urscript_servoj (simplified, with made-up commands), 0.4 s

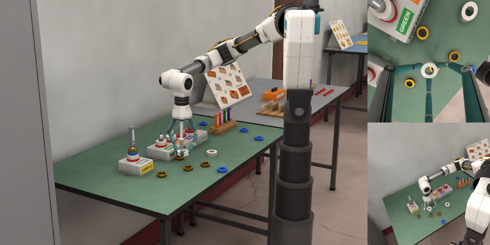R joints 57 40 -80 97 -117 81 83, 451 -113 74, 0 0 -100, -90 44 0, 41, tips 0 -25 199, 24 15 199, -24 14 199. Torso joints 474. Base. Camera 182 1844 795, 13 -95 -29, -99 -13 -2
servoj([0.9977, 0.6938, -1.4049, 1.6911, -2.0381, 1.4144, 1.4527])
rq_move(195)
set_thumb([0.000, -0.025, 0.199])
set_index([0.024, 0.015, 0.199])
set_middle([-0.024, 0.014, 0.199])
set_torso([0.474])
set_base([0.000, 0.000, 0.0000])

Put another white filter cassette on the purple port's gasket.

servoj([1.0345, 0.9135, -1.3798, 1.6972, -1.9307, 1.3756, 1.2444])
rq_move(217)
set_thumb([0.000, -0.015, 0.196])
set_index([0.011, 0.006, 0.195])
set_middle([-0.010, 0.005, 0.195])
